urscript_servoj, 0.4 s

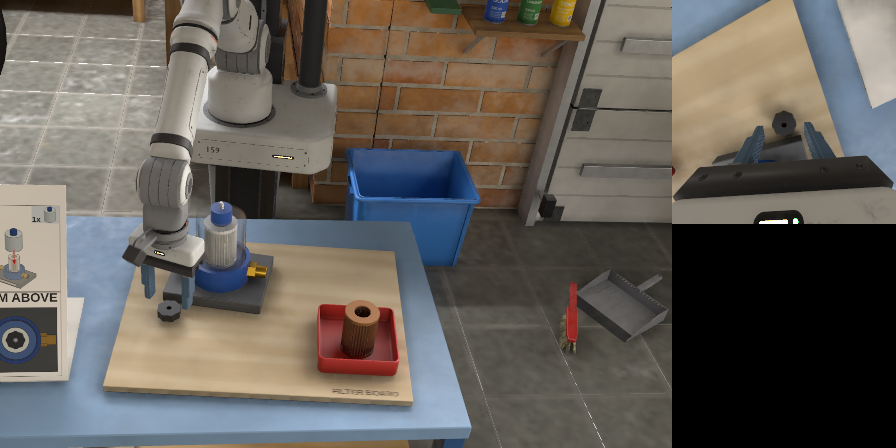R joints 3 48 78 0 54 -167, 704 -28 64, 0 0 -100, -26 -96 0, 56. Torso joints 459. Base. Camera 1703 205 972, -81 2 -59, -4 99 10
servoj([0.0440, 0.8291, 1.3604, 0.0010, 0.9493, -2.9205])
rq_move(124)
set_torso([0.459])
set_base([0.000, 0.000, 0.0000])

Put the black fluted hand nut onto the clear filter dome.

servoj([0.0432, 0.8524, 1.3702, 0.0009, 0.9156, -2.9197])
rq_move(136)
